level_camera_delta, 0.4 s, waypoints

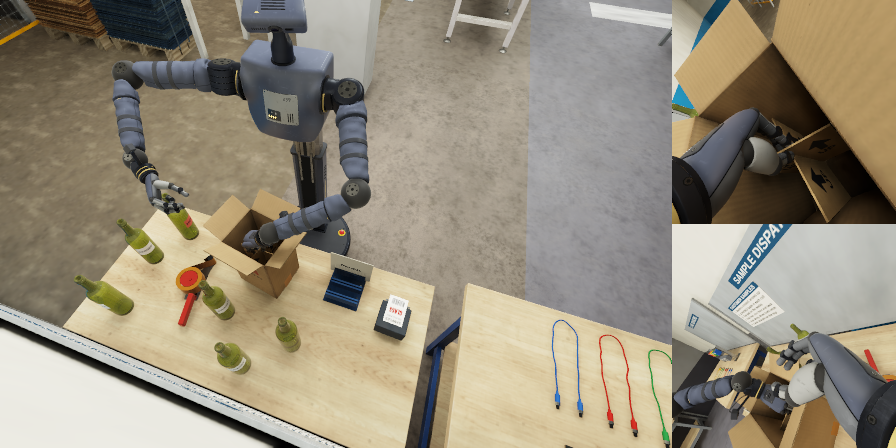R -488 825 631, 96 22 -15, -18 16 -97, 26, tips 15 26 124, 23 67 125, 6 67 125, -10 40 66, -22 39 60. L -281 1099 607, 4 100 -4, 88 -6 -48, 0, tips 16 -38 124, 23 -50 126, 6 -51 124, -10 -43 56, -22 -42 51. Base. Camera 1320, 1 84 55, 100 -1 0

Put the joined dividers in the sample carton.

R500500500t500500500i500500500m500500500r500500500l501500500 L500505501500511500500t505476490i496515493m499505498r500500500l500500500 B500500500
